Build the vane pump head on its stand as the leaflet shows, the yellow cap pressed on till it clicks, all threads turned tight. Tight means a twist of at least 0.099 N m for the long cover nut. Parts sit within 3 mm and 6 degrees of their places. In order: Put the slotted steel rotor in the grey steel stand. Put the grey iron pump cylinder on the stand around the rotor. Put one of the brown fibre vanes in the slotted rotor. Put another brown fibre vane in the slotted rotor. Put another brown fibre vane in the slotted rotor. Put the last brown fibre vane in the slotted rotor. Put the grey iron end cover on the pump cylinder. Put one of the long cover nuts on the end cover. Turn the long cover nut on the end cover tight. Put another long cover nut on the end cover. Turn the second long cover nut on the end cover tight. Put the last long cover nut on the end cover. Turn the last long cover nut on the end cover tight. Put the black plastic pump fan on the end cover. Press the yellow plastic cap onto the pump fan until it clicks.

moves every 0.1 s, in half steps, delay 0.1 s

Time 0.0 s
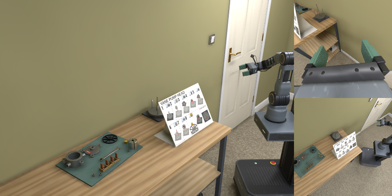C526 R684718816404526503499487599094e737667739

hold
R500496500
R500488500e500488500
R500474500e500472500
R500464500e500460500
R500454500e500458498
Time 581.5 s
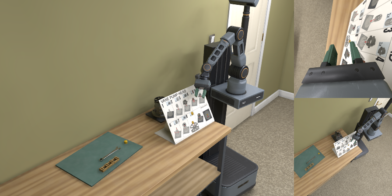C526 R582716692473577442410501543038e649629766

hold
B503500500
B512500502
B525500504
B538500506
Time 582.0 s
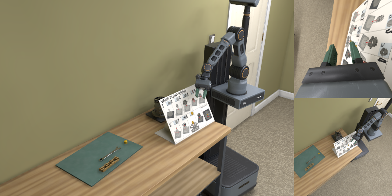C526 R584716690474577442409501542038e650629764

B549500507
B557500509
B561501510
B563501510
B562501508
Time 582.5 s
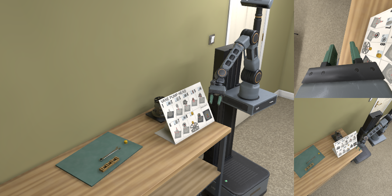C526 R607716661475577441408501539038e671629737

B557500507
B549500507
B539500506
B527500504
B513500501
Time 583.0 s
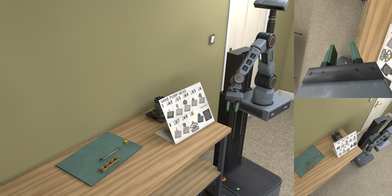C526 R623716641477577440407501537038e685629719

B504500498
B504500492
B508500484
B511500476
R500500500 B515500469
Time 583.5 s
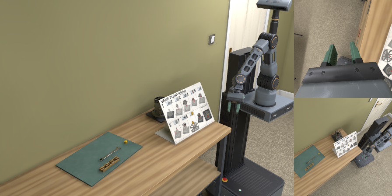C526 R623716640475577441408501540038e688629715

B519499461
B522499455
R500500500 B525499450
B528499445
B532498438
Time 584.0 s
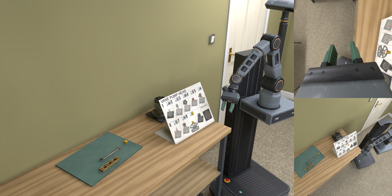C526 R613716644466577446416501554038e689629708

B534498433
B536498430
B538497426
B540497422
R498500499 B541497421
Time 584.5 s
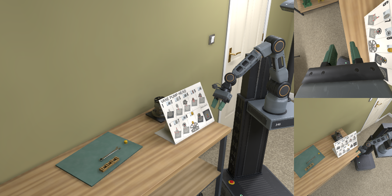C526 R599716652453577457433501574038e690629695

B542497420
B543497416
B543496416
B543496416
B543496418
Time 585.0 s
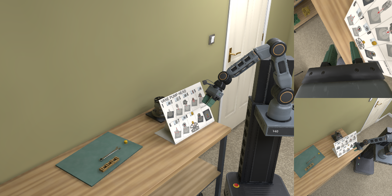C526 R587716666442577473459501591038e687629679

B542497420
B541497422
B539497423
B538497425
B536497430
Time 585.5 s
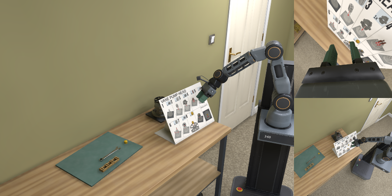C526 R579716685436577494491501600038e676629663

B533497436
B531497441
B528498447
B525498454
R502500499 B522498459
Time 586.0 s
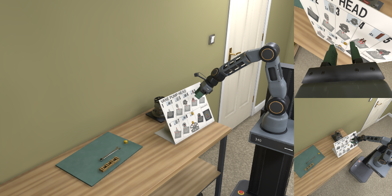C526 R577716697436577507512501599038e669629656

B519498464
R499500498 B515499471
B511499478
B507499485
R500500500 B504499491
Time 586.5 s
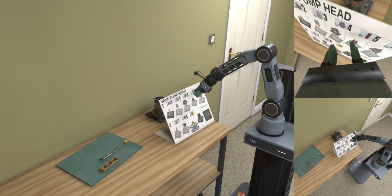C526 R577716703438577514523501597038e663629652

B504499496
B512499497
B523499498
B535499502
R497500497 B545500507
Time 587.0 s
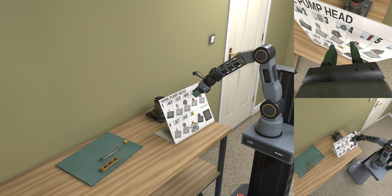C526 R574716700438577515525501597038e659629649

B553500507
B560500505
B564500504
B566501505
B565501504
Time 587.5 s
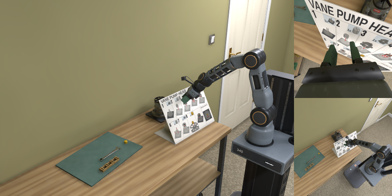C526 R552716678438577516525501597038e639629628

B563501503
B558501501
B551501501
B542501501
B531501501
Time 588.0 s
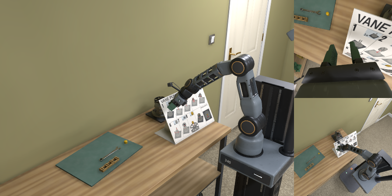C526 R530716655438577516525501597038e616629605

B520501500
hold
hold
hold
hold
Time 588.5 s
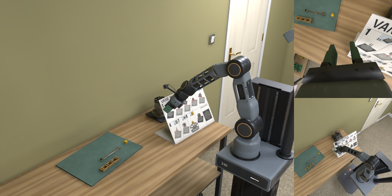C526 R525716650438577515525501597038e610629598

hold
hold
hold
hold
hold
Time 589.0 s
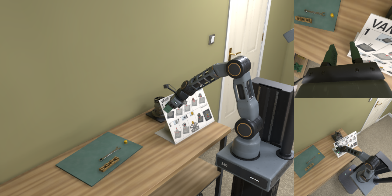C526 R525716650438577515525501597038e610629598

R497486500 B500500500
R492474499
R475480497500498500500
R455502498500494500497
R428534497500492500500
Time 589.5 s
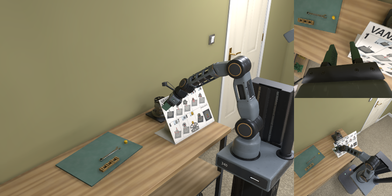C526 R520713650438577514523501597038e608630599

R409558496500490500500
R400570494500488500500
R397572494501488502500
R396572492501488502500
R394572493501488502500
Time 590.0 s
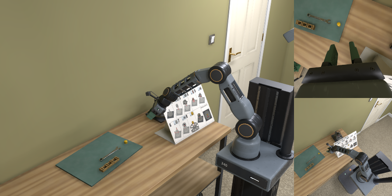C526 R497729649437577508514500599035e590640607

R394574493501490502500
R397574494501490502500
R405572497501490502500
R419568499501492502500
R446558503
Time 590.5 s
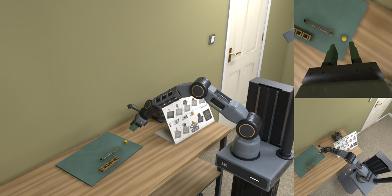C526 R470749648436577503504500600035e568664613

R471542503500498503500
R488522502
hold
R498500501500500500500
hold
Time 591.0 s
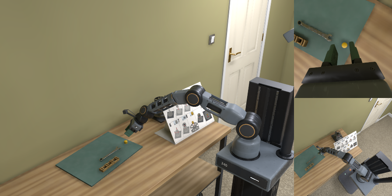C526 R464756648436577502503500600035e562676615

hold
hold
hold
R492518499
R482536500
R474550500
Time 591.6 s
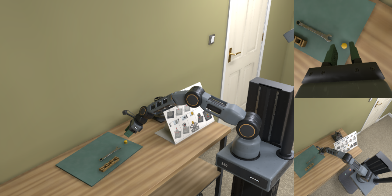C526 R463759648436577502503500600035e562678615

R474554500
R482548500
R489536499
R494518499
hold
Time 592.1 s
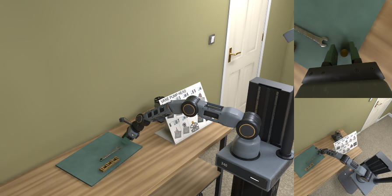C526 R458771648436577502503500600035e558692616

hold
R500500500500500500465
hold
hold
hold
hold
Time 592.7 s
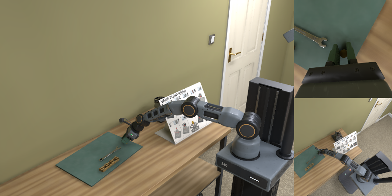C526 R458771648436577502503500600021e558693616

hold
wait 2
R502480499
R503456500
R510432497
R522418495
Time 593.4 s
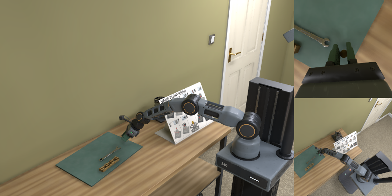C526 R458765648436577502503500600021e558689615

R536402497500502500500
R548394499
R557394510500504500500
R560402520500508500500
R565408532499510498500
